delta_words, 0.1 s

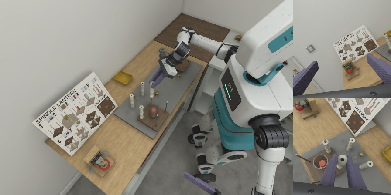R 44 744 621, -53 83 -17, -27 2 96, 22. L 135 697 82, -83 7 55, 53 40 75, 128. Base. Camera 1012, 1 82 58, 100 -2 0

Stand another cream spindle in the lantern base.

R down 4 tipaway 0 close 14 L right 0 B500500500
